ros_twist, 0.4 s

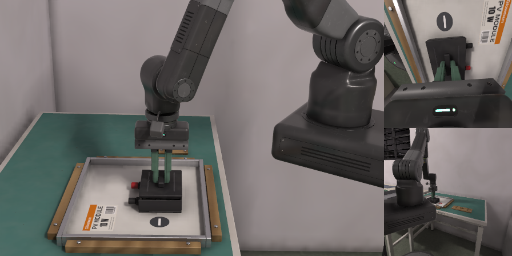R 335 323 792, 0 0 -100, 83 55 0, 13. Camera -232 1139 1299, 48 -80 -37, -85 -53 3

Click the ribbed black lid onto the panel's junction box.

twist: {linear: {x: -0.001, y: -0.001, z: -0.049}, angular: {x: 0.00, y: 0.00, z: 0.00}}
gripper: {position: 0.000}
